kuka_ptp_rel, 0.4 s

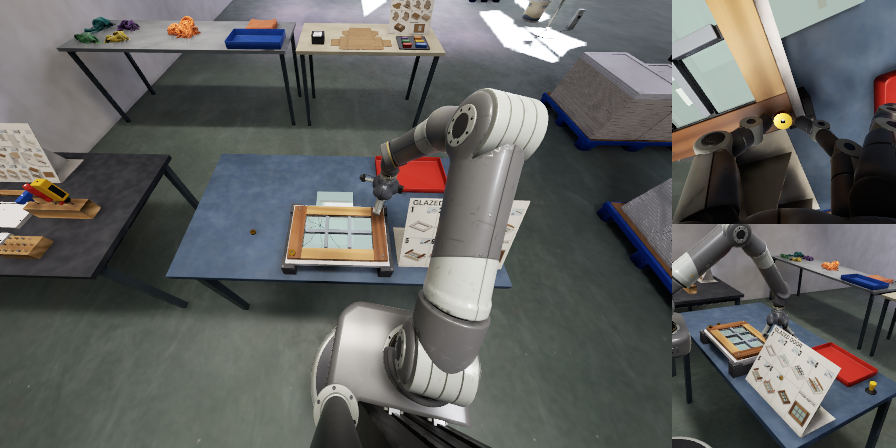R joints 2 42 16 100 -29 47 24, 613 99 921, -1 0 -100, 97 -24 -1, 31, tips 0 -28 175, 30 121 160, 0 26 177, -30 123 159. Torso joints 825. Base. Head 11 57. Camera 9 170 1681, 53 11 -84, 19 -98 0

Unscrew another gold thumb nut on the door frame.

PTP_REL {A1 -7.66, A2 -1.01, A3 -9.92, A4 0.11, A5 10.23, A6 -1.11, A7 40.65}
GRIP(21.2)
SET_thumb({thumb_x 0.0, thumb_y 7.7, thumb_z 0.1})
SET_index({index_x 0.0, index_y 0.7, index_z -0.6})
SET_middle({middle_x 0.0, middle_y -7.1, middle_z 0.1})
